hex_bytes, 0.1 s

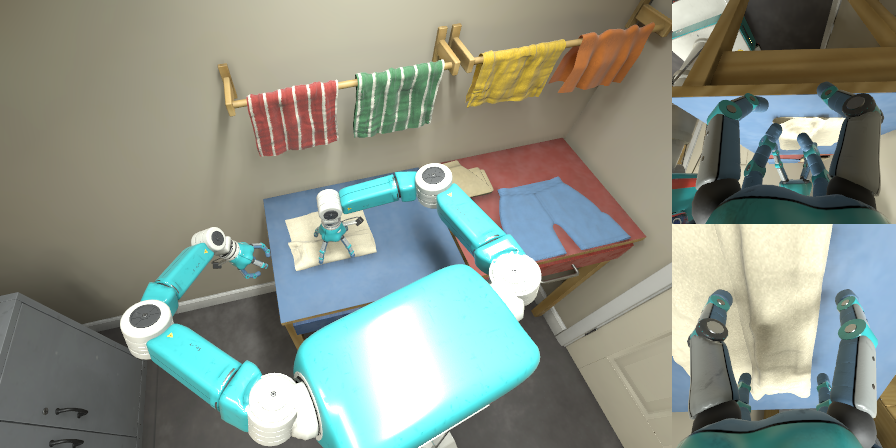R -55 1024 604, 1 100 -1, -56 0 -83, 126, tips 0 -73 123, 73 0 123, 0 73 123, -72 0 123. L -282 1009 529, 49 87 11, -74 34 57, 52, tips 0 53 123, 31 0 123, 0 -12 123, -32 0 123. Base. Camera 1868, -4 83 56, 100 5 0

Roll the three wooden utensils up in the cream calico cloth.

7FA7FE83680080080000080080080080080080080080080080080080080080080080080080097F800800800800800800800800800800800800800800800
